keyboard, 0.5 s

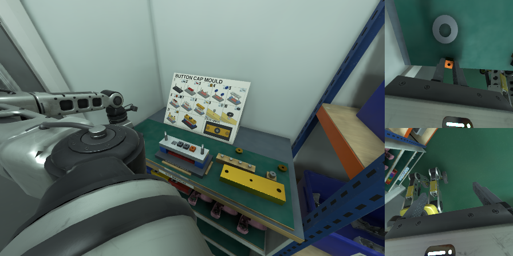R 294 198 -257, 0 100 0, 53 0 -85, 110. L -299 395 449, 0 100 1, 79 1 -61, 20. Base. Head 58 35. Camera 1251, 0 58 82, 100 0 0

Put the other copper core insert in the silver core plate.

L> d1 r37 e1 x20
